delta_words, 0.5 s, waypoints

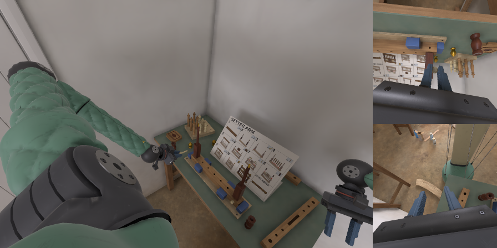R 485 586 167, -28 74 -61, -91 0 42, 46. L -46 692 601, 62 60 50, -52 -16 84, 14. Base. Camera 834, 0 62 79, 100 0 0

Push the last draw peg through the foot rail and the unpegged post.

R right 0 L right 22 down 100 near 2 tipnear 5 ccw 3 tipright 8 close 14 B500500500
